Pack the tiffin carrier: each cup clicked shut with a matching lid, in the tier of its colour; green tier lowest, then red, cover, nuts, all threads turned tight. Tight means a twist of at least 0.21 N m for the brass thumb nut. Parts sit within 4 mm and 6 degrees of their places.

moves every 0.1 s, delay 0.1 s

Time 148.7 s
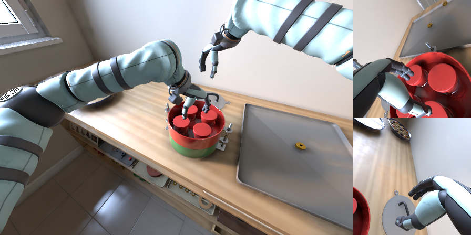C544 R526548362500600499459501591048t513510604i518569605m504571605e583522284 L513567328500600500409500458066t513500604i518422605m503422605e423541299 E504529

R488511527502496499500i500501500 L475485542500491500500
R495516512t500499500 L476484542501491500500
R500511503501499500500 L477484541501491500500
L477484541501490501500
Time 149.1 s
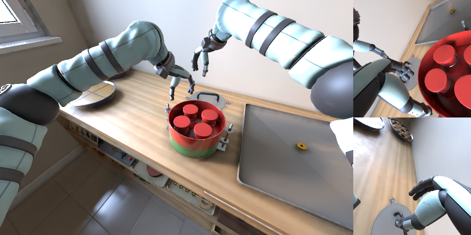C544 R522553373500600499454501589049t513509604i518571605m504570605e569527290 L502561347500600499416500446066t513500604i518421605m503421605e422539298 E504529

R500499498501500500500 L476485542501490501500
L477486540501491500500
L481488532501493500500
L487491523501495501500
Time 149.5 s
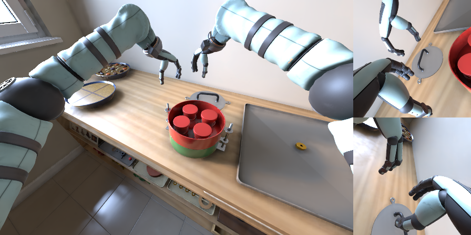C544 R522554373500600500454500589049t513508604i518571605m504570605e568528290 L492555365501600499424500435066t513500604i518421605m503421605e427536299 E504529

R501498498 L494494512
L499497502502499500500
hold
hold
